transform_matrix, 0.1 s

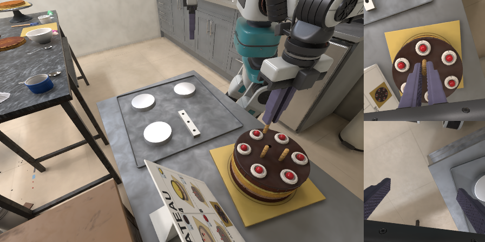R 372 -15 218, 0 0 -100, 0 100 0, 128. L 137 640 214, 1 -1 -100, -94 -34 0, 10. Base. Camera 332 985 545, 9 -70 -71, -100 -8 -5
right matrix: -1.000 0.000 0.000 0.372 0.000 1.000 0.001 -0.015 0.000 0.001 -1.000 0.218; gripper: 0.128
left matrix: 0.338 -0.941 0.007 0.137 -0.941 -0.338 -0.014 0.640 0.015 -0.001 -1.000 0.214; gripper: 0.010
base: 0.000 0.000 0.000

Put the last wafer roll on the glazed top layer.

right matrix: -1.000 0.000 0.000 0.372 0.000 1.000 0.000 -0.015 0.000 0.000 -1.000 0.218
left matrix: 0.338 -0.941 -0.001 0.117 -0.941 -0.338 -0.008 0.658 0.007 0.003 -1.000 0.202
